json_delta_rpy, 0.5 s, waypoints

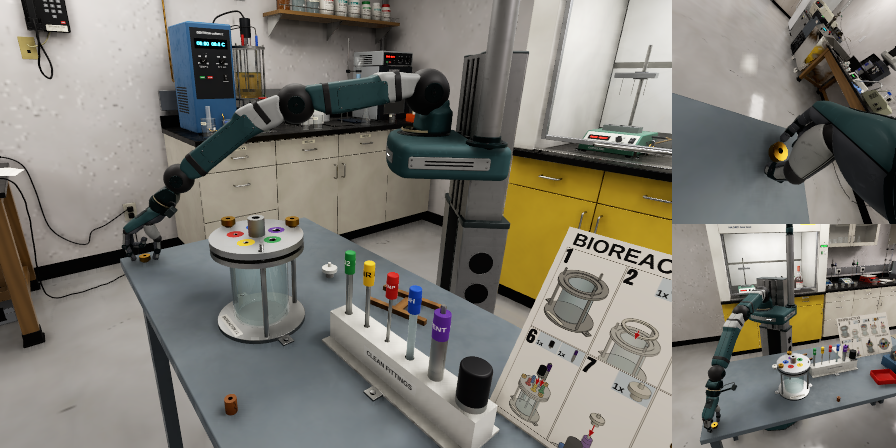R 797 176 17, 0 0 -100, 98 21 0, 25, tips 15 19 124, 15 74 125, 6 43 74. Base. Camera 205 1105 478, 7 -93 -35, -100 -8 1

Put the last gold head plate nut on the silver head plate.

{"arm": {"position": {"x": 0.1, "y": 0.1, "z": -1.1}, "rotation": {"roll": -0.1, "pitch": -0.2, "yaw": -0.1}, "grip": 0.19, "thumb": {"thumb_x": 0.0, "thumb_y": 5.0, "thumb_z": 0.0}, "index": {"index_x": 0.0, "index_y": -4.0, "index_z": 0.0}, "middle": {"middle_x": -0.2, "middle_y": -0.1, "middle_z": -0.2}}, "base": {"forward": 0.4, "left": 0.0, "turn_left": 0.0}}
